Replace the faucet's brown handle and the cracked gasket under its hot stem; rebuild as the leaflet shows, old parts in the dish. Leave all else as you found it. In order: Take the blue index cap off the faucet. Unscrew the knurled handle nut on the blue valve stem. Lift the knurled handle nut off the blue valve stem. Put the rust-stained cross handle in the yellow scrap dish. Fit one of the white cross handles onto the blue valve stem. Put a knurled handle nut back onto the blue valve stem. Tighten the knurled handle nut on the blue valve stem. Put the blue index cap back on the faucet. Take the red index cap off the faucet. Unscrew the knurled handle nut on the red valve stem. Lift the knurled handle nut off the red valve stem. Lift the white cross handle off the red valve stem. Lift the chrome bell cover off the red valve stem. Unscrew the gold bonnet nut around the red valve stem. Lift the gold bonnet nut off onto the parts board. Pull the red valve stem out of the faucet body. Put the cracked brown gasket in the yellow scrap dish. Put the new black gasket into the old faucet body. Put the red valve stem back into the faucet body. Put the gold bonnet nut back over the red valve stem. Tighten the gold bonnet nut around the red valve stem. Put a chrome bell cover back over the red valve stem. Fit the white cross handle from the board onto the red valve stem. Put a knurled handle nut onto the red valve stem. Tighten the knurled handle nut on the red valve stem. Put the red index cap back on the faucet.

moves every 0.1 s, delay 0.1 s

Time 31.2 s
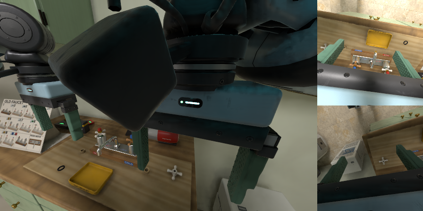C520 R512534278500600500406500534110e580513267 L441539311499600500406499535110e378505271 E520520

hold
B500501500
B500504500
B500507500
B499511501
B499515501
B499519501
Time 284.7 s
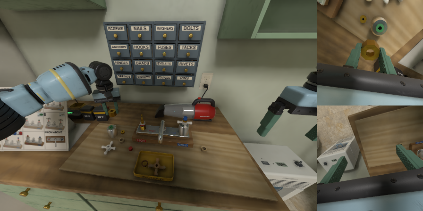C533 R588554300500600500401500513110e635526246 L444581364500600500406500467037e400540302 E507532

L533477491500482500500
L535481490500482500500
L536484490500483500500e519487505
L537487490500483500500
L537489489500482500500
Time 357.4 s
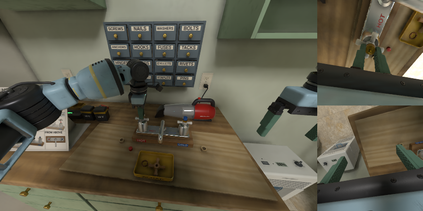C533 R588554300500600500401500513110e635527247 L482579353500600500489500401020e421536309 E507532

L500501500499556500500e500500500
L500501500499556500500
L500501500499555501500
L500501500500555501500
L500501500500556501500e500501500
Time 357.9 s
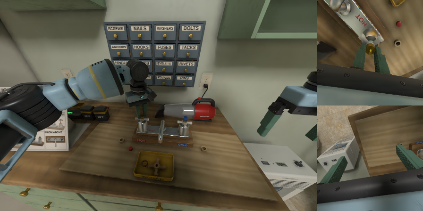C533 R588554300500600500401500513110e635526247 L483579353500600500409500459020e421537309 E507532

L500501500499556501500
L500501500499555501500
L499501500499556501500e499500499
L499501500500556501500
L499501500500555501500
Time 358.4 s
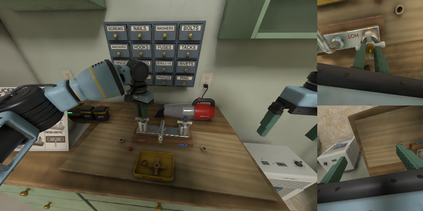C533 R588554300500600500401500513110e635526247 L483579353500600500419500558020e421538309 E507532

L499501500499555501500
L499501500499556501500e499500499
L499501500499555501500
L499501500500556501500
L499501500500556500500
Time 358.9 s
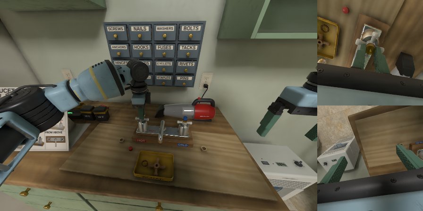C533 R588554300500600500401500513110e635527247 L483579353500600500509500600020e422539310 E507532

L499501500499556500500e500500500
L499501501499556501500
L499501501500555501500
L499501501500555501500
L499501501500548501514e500499500
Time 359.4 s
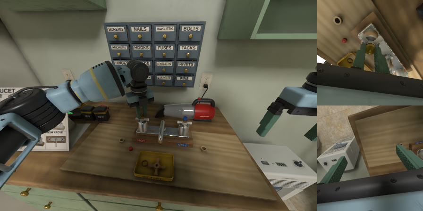C533 R588555300500600500401500513110e635527247 L483580353500600500591500543020e422540310 E507532

L500501501500510500509
L500501501500468500500
L500499500500448500500
L500499499500444500500e500497500
L500500500501444500500
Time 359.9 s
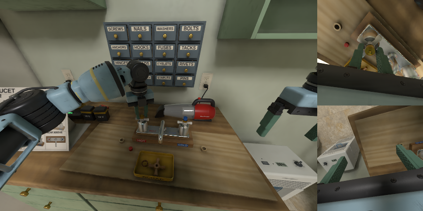C533 R588555300500600500401500513110e636527247 L483580353500600500589500546029e422541310 E507532

L500500500501445500500
L500500500500445500500e501496500
L500500500500444500500
L500499500501445500500
L500500500501445500500
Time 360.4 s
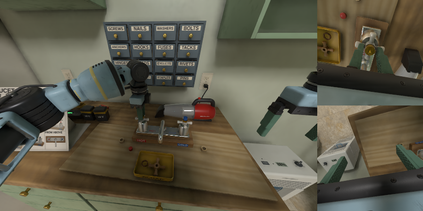C533 R588554300500600500401500513110e635526246 L482580353500600500504500600029e422539309 E507532

L500500500500444499500e498498499
L500500500500445499500
L500500500501445500500
L500500500500444500500
L500500500500444500500e501497500
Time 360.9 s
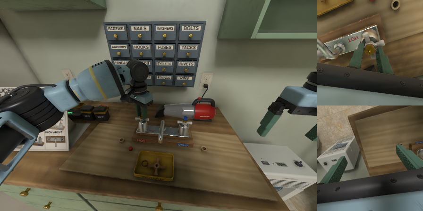C533 R588554300500600500401500513110e635526246 L482580353500600500416500555029e421539309 E507532

L500500500501444500500
L500500500501445500500
L500501500500445499500e500497500
L500500500500445499500
L500499500501444500500
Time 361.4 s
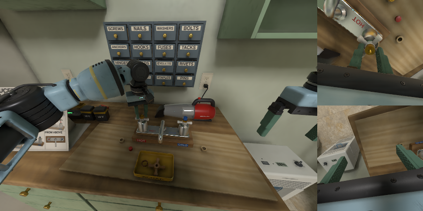C533 R588554300500600500401500513110e635526247 L483580353500600500411500455029e421538309 E507532

L500500500501444500500
L500500500501445500500e499497499
L500500500500444500500
L500500500500448499500
L500501500500467499500
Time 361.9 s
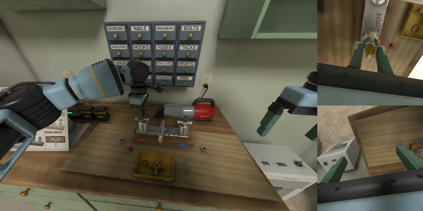C533 R588554300500600500401500513110e635526247 L483579353500600500494500400029e422537309 E507532

L500500500501488500500
hold
hold
L500500500500523500471e500497500
L500500500499546500500
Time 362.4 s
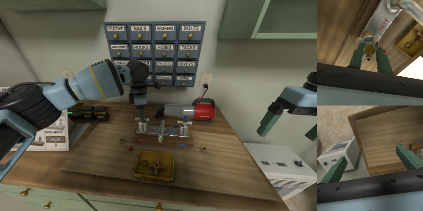C533 R588554300500600500401500513110e635527247 L483580353500600500523500403029e421537309 E507532

L499500500499555501500
L499500500499556501500
L500500500499556500500e499500499
L500500500499556500500
L500500500499556500500
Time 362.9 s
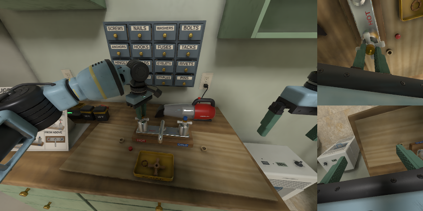C533 R588554300500600500401500513110e635526246 L483579353500600500441500419020e421537309 E507532

L500499500499555500500
L500499500500556501500e500501500
L500499500500556501500
L500499500499556501500e500499499
L500499500499555501500
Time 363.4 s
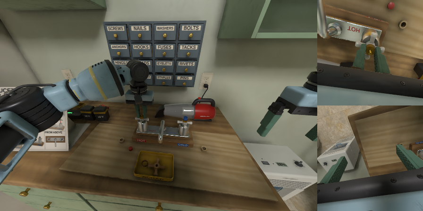C533 R588554300500600500401500513110e635526246 L483579353500600500402500521020e421539309 E507532

L500499500500556500500
L500499500500556500500e500500500
L500499500500555500500
L500499500500555500500
L500499500499556501500
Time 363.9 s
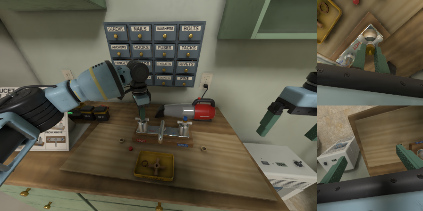C533 R588554300500600500401500513110e636527247 L483580353500600500468500595020e421539309 E507532

L500499500499556501500e501498500
L500499500500556500500
L500499500500555500500
L500499500499555501500
L500499500499556501500e500499499
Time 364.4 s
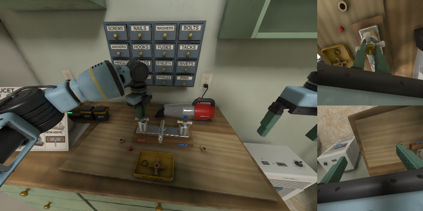C533 R588554300500600500401500513110e635526246 L483580353500600500566500575020e421540309 E507532

L500499500499556500500
L500499500499548500514
L500499500500511500509
L500499500500470500500e499497499
L500501500500451500500
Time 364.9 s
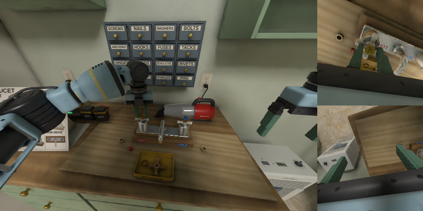C533 R588554300500600500401500513110e635526246 L483579353500600500600500509029e422541310 E507532

L500500500500448500500
L500501500500448500500e500499500
L500500500501448500500
L500500500501447500500
L500500500500447500500e501497500
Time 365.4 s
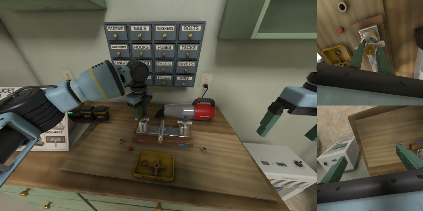C533 R588554300500600500401500513110e635527246 L483580353500600500551500586029e422540309 E507532

L500500500500447500500
L500500500501448500500
L500500500500448500500
L499500500500447499500e499497500
L500500500501447499500
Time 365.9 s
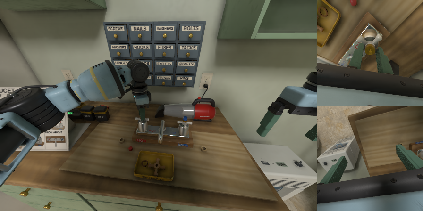C533 R588554300500600500401500513110e635527247 L483580353500600500456500590029e422539310 E507532

L500499500501448500500
L500499500500448500500
L500501500500447500500e500497499
L500501500500447500500
L500499500501448499500
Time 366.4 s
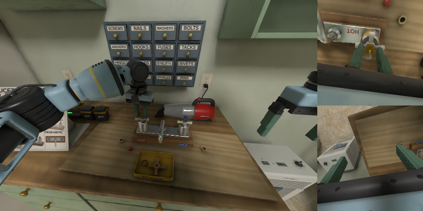C533 R588554300500600500401500513110e635526247 L482580353500600500401500513029e422538309 E507532

L500501499501447499500
L500500500500448500500e499497499
L500500500500448500500
L500499500501447500500
L500499500501447500500e499497499
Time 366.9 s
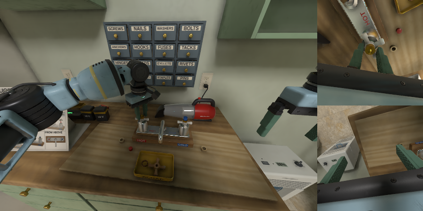C533 R588554300500600500401500513110e636527246 L483580353500600500434500425029e422537309 E507532

L500500500500451499500
L500500500500469499500
L500501500500489500500
L500500500
hold
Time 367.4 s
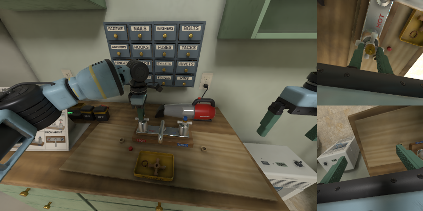C533 R588554300500600500401500513110e636527246 L483580353500600500495500400029e421537309 E507532

L500500500500503500471
L500500500500518500500
L500500500500535500500
L500500500500543500500e500499500
L500500500500544500500
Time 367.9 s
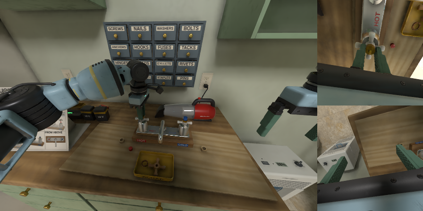C533 R588554300500600500401500513110e635527246 L483580353500600500469500405021e421537309 E507532

L500500500499543500500
L500500500499544501500
L500500500500544501500
L500500500500541500500e500497500
L500500500499525500500
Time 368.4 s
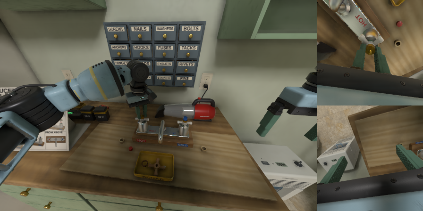C533 R588555300500600500401500513110e636527247 L483580353500600500409500458020e421539309 E507532

L500500500500509501500
hold
L500500500500500500500
L500500500500502500500
L500500500500512500500
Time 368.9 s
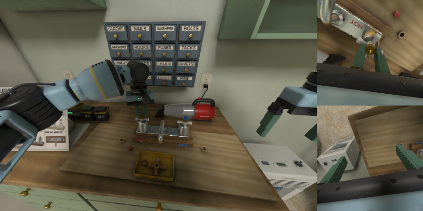C533 R588554300500600500401500513110e636527247 L483580353500600500402500479020e421538309 E507532

L500500500499523500500
L500500500499528500500
L500500500500529500500
L500500500500530500500
L500500500500500500500
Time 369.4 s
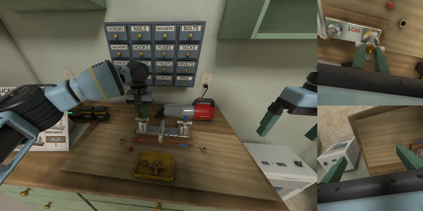C533 R588554300500600500401500513110e635527247 L483580353500600500402500518020e421539309 E507532

hold
hold
hold
hold
L500500500500503500500
L500500500500520500500
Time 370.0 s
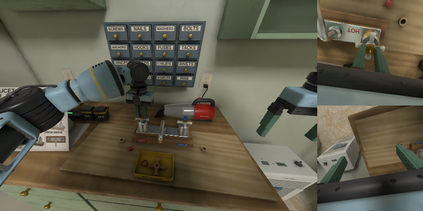C533 R588554300500600500401500513110e635527247 L483580353500600500402500519020e421539309 E507532

L500500500500535500500
L500500500500527500500e500498500
L500500500500511500500
hold
hold
